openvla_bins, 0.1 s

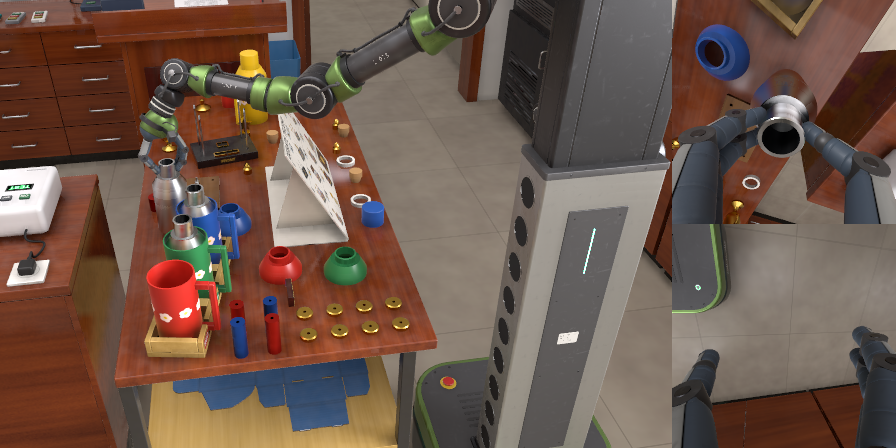R 596 -97 1983, -5 69 72, -29 -70 65, 126, tips 0 -75 146, 12 74 147, -12 74 147. L -425 -144 1705, 1 82 57, -86 30 -41, 32, tips 0 24 144, 12 -25 146, -12 -25 146. Base. Camera 1795, -1 -83 -57

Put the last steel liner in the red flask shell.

128 128 128 128 128 128 255 128 128 128 128 128 128 128 128 128 126 119 116 128 125 125 35 128 128 128 128 128 128 128 128 128 128 128 128
